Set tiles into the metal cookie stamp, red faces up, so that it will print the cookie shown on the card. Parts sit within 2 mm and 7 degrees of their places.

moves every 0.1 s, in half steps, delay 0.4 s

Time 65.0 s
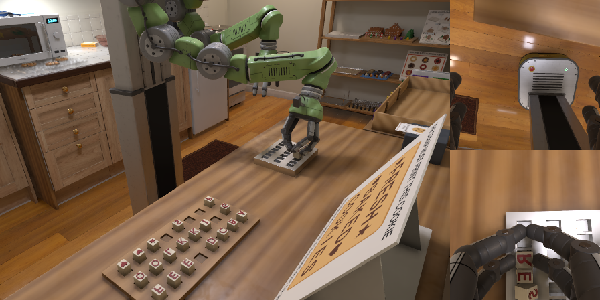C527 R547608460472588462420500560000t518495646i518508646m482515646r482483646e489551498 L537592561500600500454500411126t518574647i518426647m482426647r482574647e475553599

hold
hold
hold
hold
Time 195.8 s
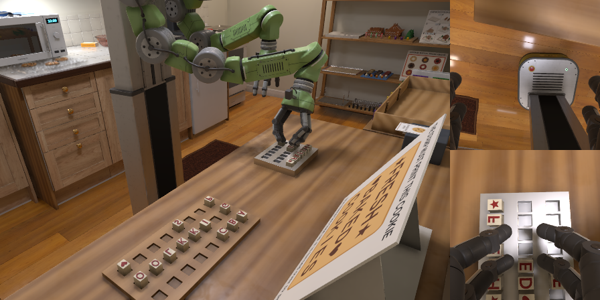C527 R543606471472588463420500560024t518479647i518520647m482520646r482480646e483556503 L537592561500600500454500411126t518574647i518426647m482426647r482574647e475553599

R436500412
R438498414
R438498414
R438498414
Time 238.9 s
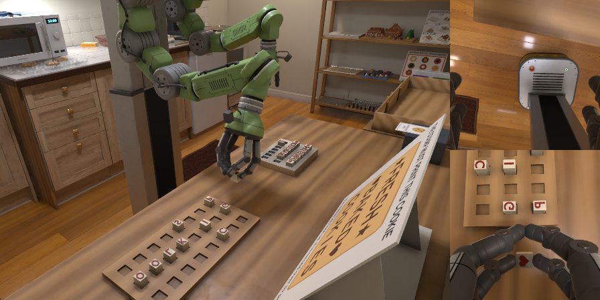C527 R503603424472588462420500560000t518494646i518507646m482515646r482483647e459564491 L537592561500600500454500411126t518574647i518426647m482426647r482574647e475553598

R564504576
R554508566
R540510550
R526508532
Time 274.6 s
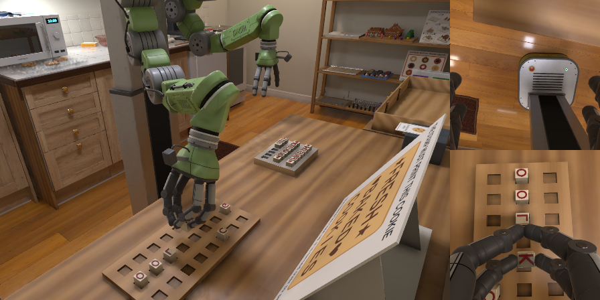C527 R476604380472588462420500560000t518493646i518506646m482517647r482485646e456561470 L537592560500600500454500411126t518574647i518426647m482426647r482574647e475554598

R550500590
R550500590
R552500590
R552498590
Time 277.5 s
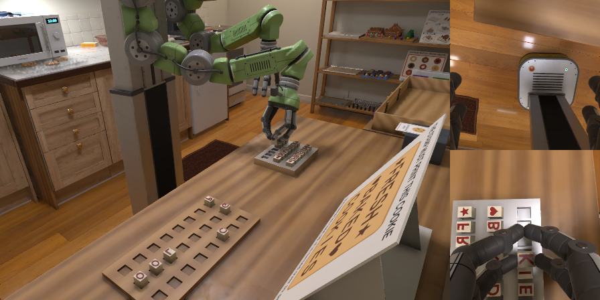C527 R534605477471588463420500560000t518493646i518506646m482517647r482485646e475558505 L537592561500600500454500411126t518574647i518426647m482426647r482574647e475554598

R500514498
R498516498e500506500
R498516500e498504500
R498516502e498506500
R498512502
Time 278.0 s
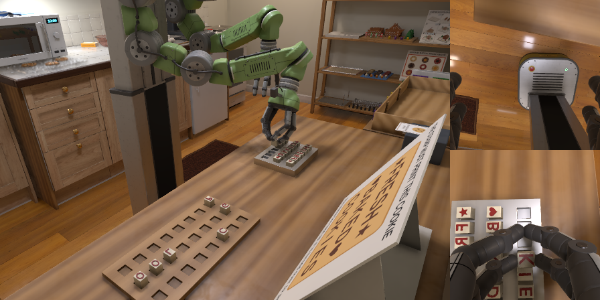C527 R534606477471588463420500560000t518493646i518506646m482517647r482485646e475559505 L537592561500600500454500411126t518574647i518426647m482426647r482574647e475554598

R498508500
R498504500
hold
hold
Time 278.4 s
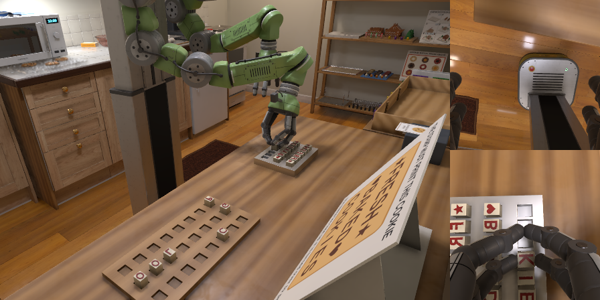C527 R534610477471588463420500560000t518493646i518506646m482517647r482485646e475560505 L537592561500600500454500411126t518574647i518426647m482426647r482574647e475554598

Rt500501499i500498499m500496498r500504499
Rt500495500i500504500m500499499r500501500
Rt500489500i500511501m500502500r500497500
Rt500488501i500514501m500503500r500496500
Ri500511501r500496500
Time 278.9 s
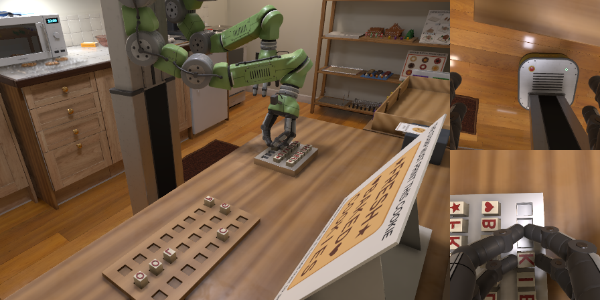C527 R534611477471588463420500560000t518493646i518506646m482517647r482485646e475561505 L537592561500600500454500411126t518574647i518426647m482426647r482574647e475554598

hold
Rt500499500
hold
hold
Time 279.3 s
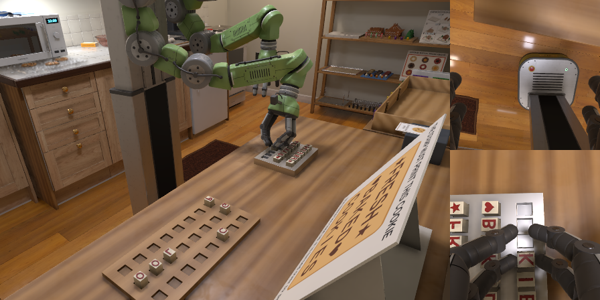C527 R534611477471588463420500560014t518484646i518514646m482519646r482483646e475561505 L537592561500600500454500411126t518574647i518426647m482426647r482574647e475554598

hold
R498490500
R498480498
R494474494
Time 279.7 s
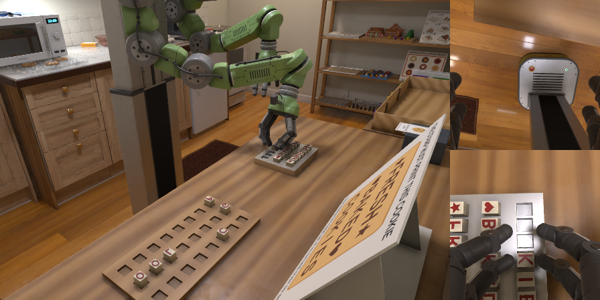C527 R534611477471588463420500560024t518480647i518520647m482520646r482480647e475561505 L537592561500600500454500411126t518574647i518426647m482426647r482574647e475554598

R490472486
R478476470
R468484450
R456492430
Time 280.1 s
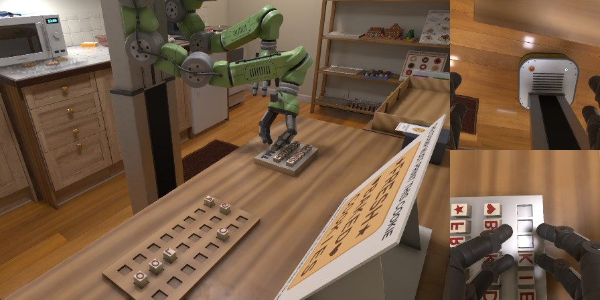C527 R534609477472588463420500560024t518480647i518520647m482520646r482480647e475560505 L537592561500600500454500411126t518574647i518426647m482426647r482574647e475554598

R446496416
R442498410
R444500408
R444500408
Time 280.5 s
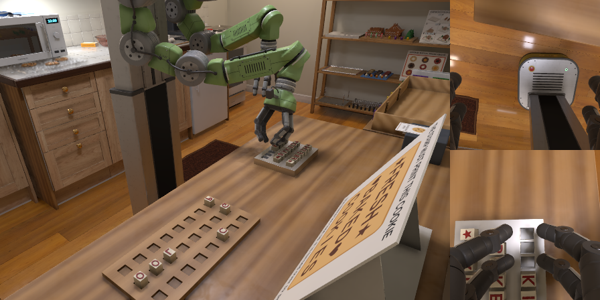C527 R529605469472588463420500560024t518480647i518520647m482520646r482480647e471558503 L537592561500600500454500411126t518574647i518426647m482426647r482574647e475554598

R442500410
R444498410
R444498410
R444498410
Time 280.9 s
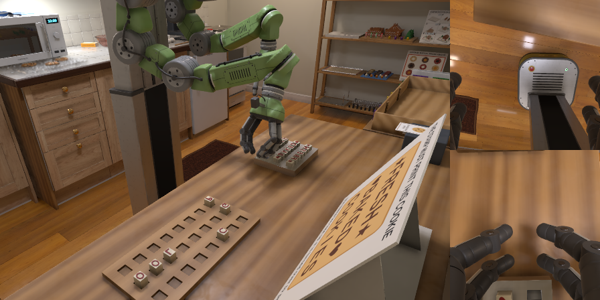C527 R516604449472589463420500560024t518480647i518520647m482520646r482480647e463561498 L537592561500600500454500411126t518574647i518426647m482426647r482574647e475554598

R444498410
R444498410
R444498410
R444498410
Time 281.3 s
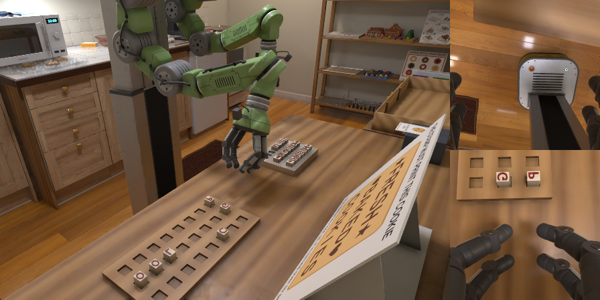C527 R504605429472589463420499560024t518480647i518520647m482520646r482480647e458563493 L537592561500600500454500411126t518574647i518426647m482426647r482574647e475554598

R444498410
R444498412
R446498410
R446498410
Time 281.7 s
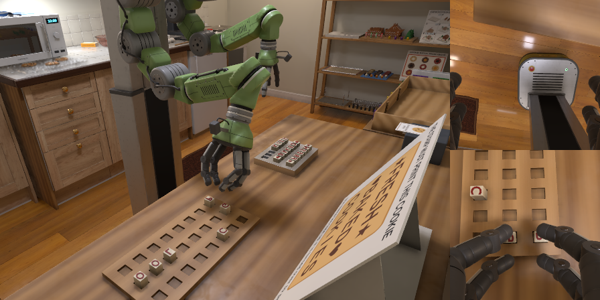C527 R492604409471589463420499560024t518480647i518520647m482520646r482480647e456564487 L537592561500600500454500411126t518574647i518426647m482426647r482574647e475554598

R444496410
R444498410
R446498412
R452504420
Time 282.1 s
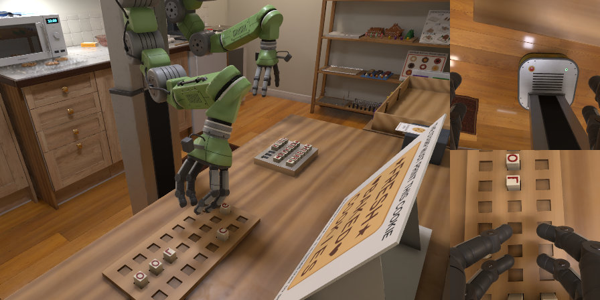C527 R479605389471589463420499560024t518480647i518520647m482520646r482480647e456563477 L537592561500600500454500411126t518574647i518426647m482426647r482574647e475554598

R458512432
R468514450
R480512468
R492508486
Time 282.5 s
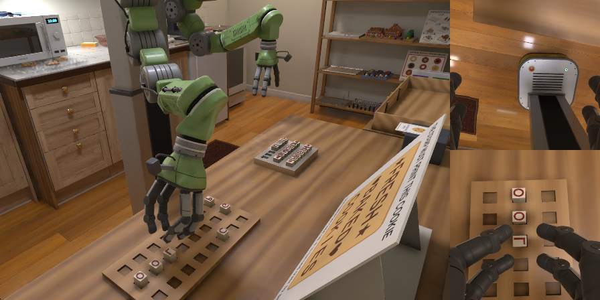C527 R467605370471588463420499561024t518480647i518520647m482520646r482480647e454559464 L537592560500600500454500411126t518574647i518426647m482426647r482574647e475554598

hold
hold
R500496502
R500498502
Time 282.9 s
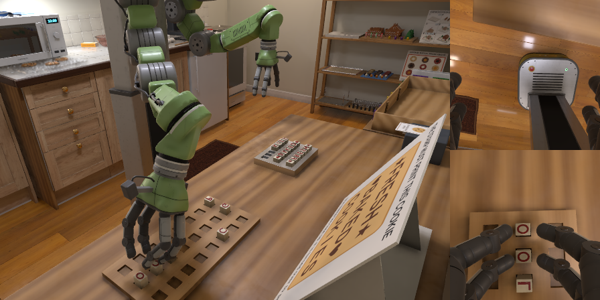C527 R461608359471588463420499560024t518480647i518520647m482520646r482480647e453556456 L537592560500600500454500411126t518574647i518426647m482426647r482574647e475554598

R500506502
R502516502
R502518502
R500518504t500503500i500496500m500498500r500503500
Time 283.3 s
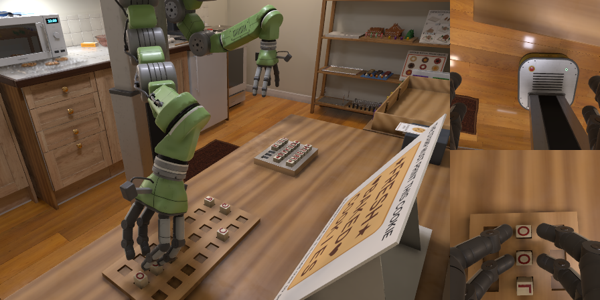C527 R461608359471588463420500560024t518480647i518520647m482520646r482480647e453556456 L537592561500600500454500411126t518574647i518426647m482426647r482574647e475554598

R500510504t500505500i500494500m500495500r500505500
R500504504t500505500r500505500
Rt500505500i500494500m500495500r500505500
Rt500505500i500494500m500501500r500501500
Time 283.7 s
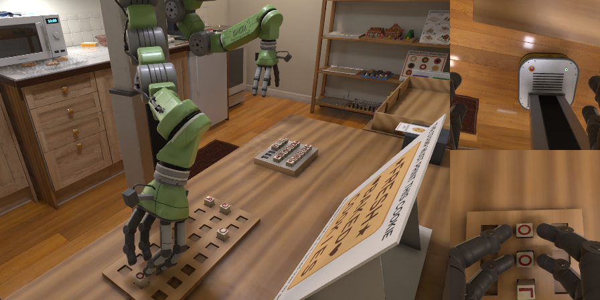C527 R461612359471588463420500560024t518480647i518520647m482520646r482480647e453556455 L537592560500600500454500411126t518574647i518426647m482426647r482574647e475554598

R498500502t500505500i500494500m500501500
Rt500505500i500494500
Rt500505500i500494500m500499500
Rt500505500i500495500
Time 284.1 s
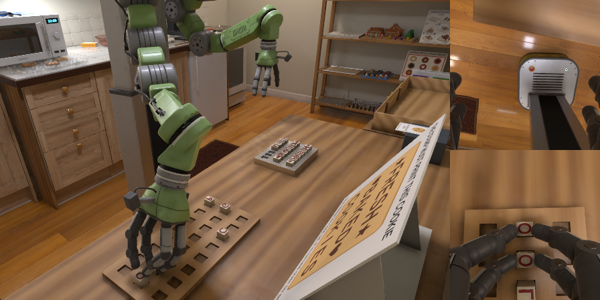C527 R461613359471588463420500560011t518486647i518513647m482517647r482484647e453557456 L537592561500600500454500411126t518574647i518426647m482426647r482574647e475554598

Rt500502499i500496498m500495499r500505499
Rt500505497i500492495m500490496r500510496
Rt500502498i500495497m500494498r500506498
R500496502i500496498
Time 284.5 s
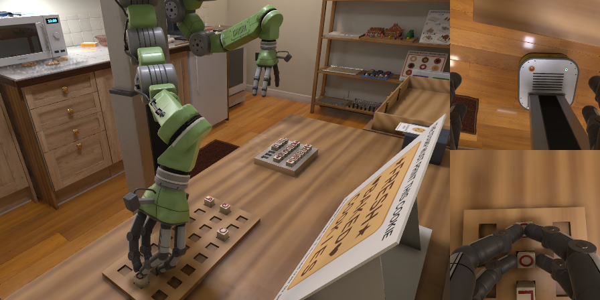C527 R461614359471588463420500560000t518492647i518507647m482518647r482484647e453557456 L537592560500600500454500411126t518574647i518426647m482426647r482574647e475554598

R500492502
R500488502
R498482504
R498476504
R498474502
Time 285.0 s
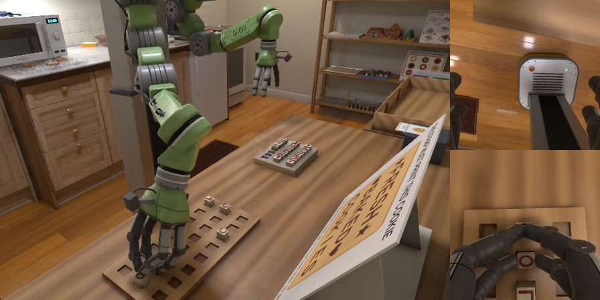C527 R461613359471588463420500560000t518493646i518506646m482517647r482485647e453557456 L537592560500600500454500411126t518574647i518426647m482426647r482574647e475554598

R500476502
R500484502
hold
hold
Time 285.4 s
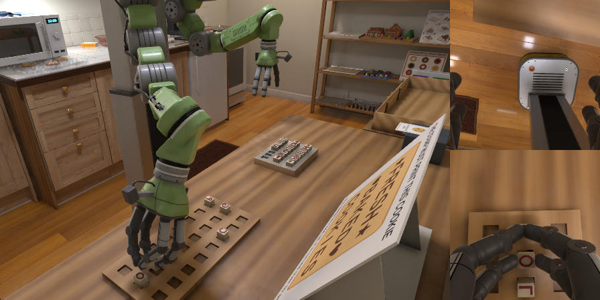C527 R461610359472588462420500560000t518493646i518506646m482517647r482485647e453556456 L537592560500600500454500411126t518574647i518426647m482426647r482574647e475554598

hold
hold
R500496504
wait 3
R502488508
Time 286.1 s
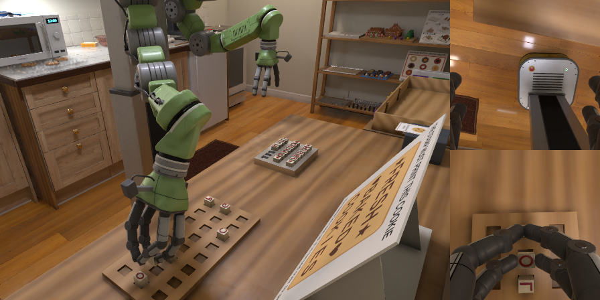C527 R461607359471588463420500560000t518493646i518506646m482517647r482485647e453555456 L537592560500600500454500411126t518574647i518426647m482426647r482574647e475554598

R506480516
R514478530t500502499i500497498
R526482548
R540486570
